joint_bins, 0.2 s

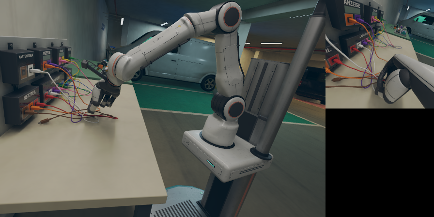R joints 13 16 113 137 -53 -30, 607 -263 897, 34 -7 -94, -21 -98 0, 0, tips 24 60 155, 26 76 157, 9 62 99, -14 57 89, -30 56 80. Torso joints 448. Base. Camera 709 496 1210, -50 -80 -31, -86 47 18

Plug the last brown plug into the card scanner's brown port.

128 126 130 128 128 128 0 128 128 128 128 128 128 128 128 127 128 129 126 128 128 127 128 128 128 128
